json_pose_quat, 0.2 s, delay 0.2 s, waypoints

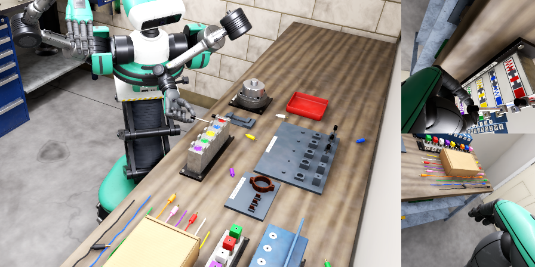R 429 -253 1239, 0 0 -100, 100 0 0, 96, tips 15 -12 123, 21 106 124, 4 106 125, -13 107 122, -28 104 102. L 503 77 979, 91 41 12, -22 21 95, 1, tips 16 -36 124, 16 -59 125, 6 -45 63, -10 -43 56, -22 -42 51. Base. Camera 1647 -268 1744, -78 26 -57, 27 96 7
{"right": {"position": [0.429, -0.253, 1.239], "rotation": [0.000, -0.707, -0.707, 0.000], "gripper": 0.096, "thumb": [0.015, -0.012, 0.123], "index": [0.021, 0.106, 0.124], "middle": [0.004, 0.106, 0.125], "ring": [-0.013, 0.107, 0.122], "little": [-0.028, 0.104, 0.102]}, "left": {"position": [0.503, 0.077, 0.979], "rotation": [0.493, 0.276, 0.603, 0.563], "gripper": 0.001, "thumb": [0.016, -0.036, 0.124], "index": [0.016, -0.059, 0.125], "middle": [0.006, -0.045, 0.063], "ring": [-0.010, -0.043, 0.056], "little": [-0.022, -0.042, 0.051]}, "base": [0.000, 0.000, 0.000]}

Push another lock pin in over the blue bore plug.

{"left": {"position": [0.503, 0.077, 0.980], "rotation": [0.491, 0.271, 0.607, 0.563], "gripper": 0.000, "thumb": [0.018, -0.048, 0.120], "index": [0.017, -0.048, 0.121], "little": [-0.021, -0.041, 0.051]}}
